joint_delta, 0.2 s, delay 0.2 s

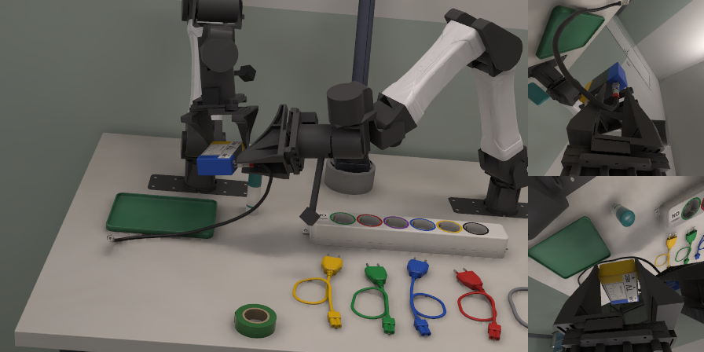R joints 7 -32 120 78 83 22, 193 -246 151, 20 15 -97, 22 96 19, 59. L joints 56 23 108 -25 44 -62, 288 -216 157, -23 -96 -18, 59 -28 76, 32. Camera 1625 -232 762, -91 3 -42, 0 100 8

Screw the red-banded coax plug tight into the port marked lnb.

R500500500500500500490
